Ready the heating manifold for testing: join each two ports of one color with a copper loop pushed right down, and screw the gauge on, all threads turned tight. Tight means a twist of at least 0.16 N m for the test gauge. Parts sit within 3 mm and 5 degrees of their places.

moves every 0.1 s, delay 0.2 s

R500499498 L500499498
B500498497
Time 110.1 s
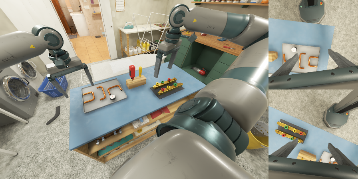C546 R539581362500600500424500435128e617527333 L418593336500600500424500435128e371535265 E459545

B500491490
B500482481
B500472471
B500464462
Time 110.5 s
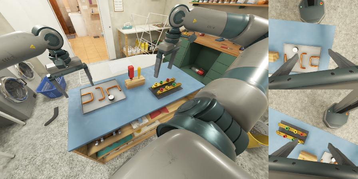C546 R539580363500600500424500435128e617527335 L418593336500600500424500435128e372535265 E459545

B499456454
B499450447
B498445441
B498442437
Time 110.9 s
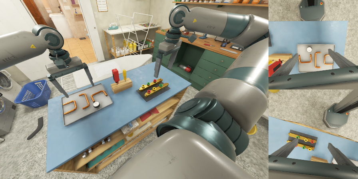C546 R539581362500600500424500435128e614527334 L419593336500600500424500435128e369535261 E459545

B498439434
B498438433
B497438433
B497440435
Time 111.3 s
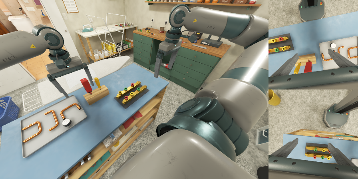C546 R539581362500600500424500435128e618527333 L418593336500600500424500435128e372534265 E459545

B498443438
B499448443
B499453450
B499460457
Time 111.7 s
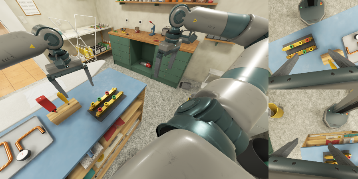C546 R538581362500600500424499435128e612526333 L418593335500600499424499435128e367534260 E459545

B499468465
B500477474
B500486484
hold
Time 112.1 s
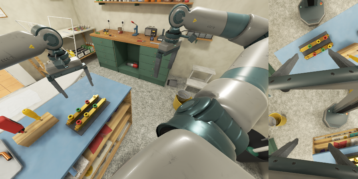C546 R538581362500600499424499435128e614526333 L417593335500600499424499435128e368534262 E459545

hold
hold
hold
hold
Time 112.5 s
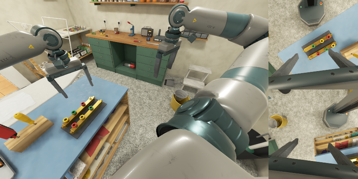C546 R538580362500600500424500435128e617526333 L417593336500600500424500435128e371535265 E459545

hold
hold
hold
hold
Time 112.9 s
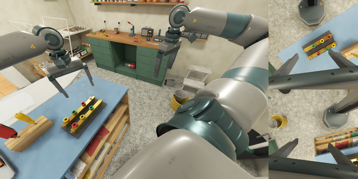C546 R539581362500600500424500435128e617527333 L418593336500600500424500435128e371535265 E459545

L500499498 E508500
E530502
E561503
E594505
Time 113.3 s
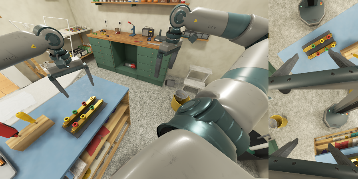C546 R541581362500600500423500436128e619527331 L420593337500600500423500436128e372535267 E460545

E622507
E641508
E649508
E646508
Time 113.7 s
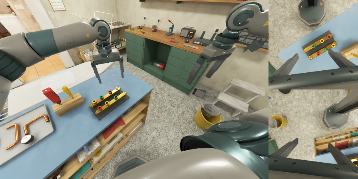C547 R590580333500600500404500471128e650526274 L469592358500600500404500471128e397534312 E483547

E630507
E605506
E571504
hold
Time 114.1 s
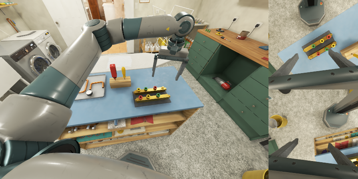C549 R633579259500600500405500531128e649525177 L548591349500600500405500531128e463533352 E518549

hold
hold
hold
hold
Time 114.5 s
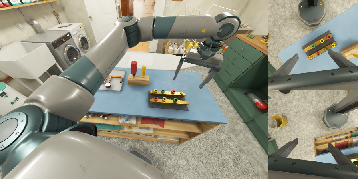C550 R636579234500600500412500548128e637525150 L569591337500600500412500548128e487533356 E528549

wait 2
L490501503500495500460
L480504506500488500460
L463509513500478500460
L449513518500470500460
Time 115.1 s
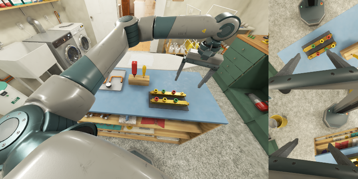C550 R636579233500600500412500548128e636525149 L568591337500600500411500545096e486533356 E528549

L439516522500464500467
L436517524500461500500
L436517524500460500500
L437517525500460500500
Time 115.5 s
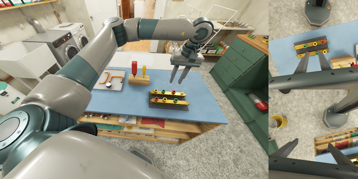C550 R636579233500600500412500548128e637525149 L552596344500600500401500512038e472535362 E528549

L437517526499460500500e436507507
L437517527499460500500
L437517528499459500500
L438517529500460501500
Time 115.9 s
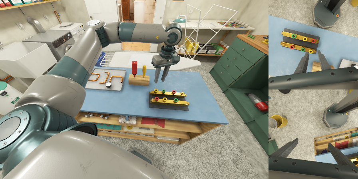C550 R636579233500600500412500548128e637525149 L532602352500600500406500466038e450538366 E528549

L439517529500460501500
L440517530500460501500
L440517531500460500500
L440517532500460500500e446510487
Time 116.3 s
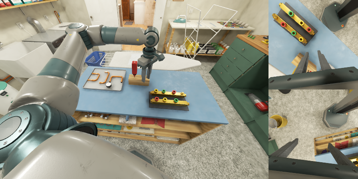C550 R637579233500600500412500548128e637525149 L512608362500600500432500427038e429541366 E528549

L440517533500460500500e449507485
L441517534500460500500
L442517535500460500500
L443518536501460501500
